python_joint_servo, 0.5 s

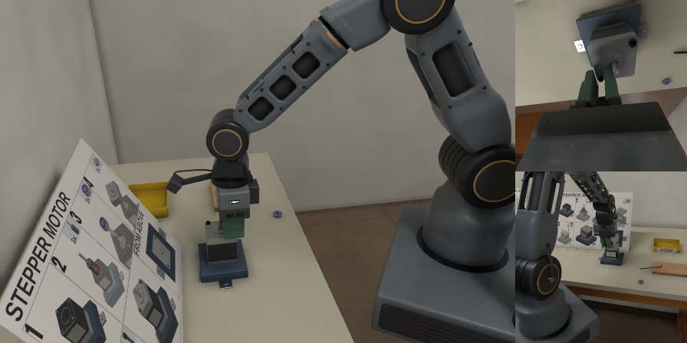R joints -23 25 111 0 45 -11, 452 168 100, 0 0 -100, 56 -83 0, 14. Torso joints 519. Base. Camera 138 733 560, 37 -80 -47, -91 -42 -1
arm.servo_j([-0.404, 0.434, 1.929, 0.006, 0.781, -0.193])
arm.gripper.move(0.014)
torso.move(0.519)
base.move(0.000, 0.000, 0.000)

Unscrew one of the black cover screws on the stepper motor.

arm.servo_j([-0.404, 0.435, 1.928, 0.009, 0.782, 0.988])
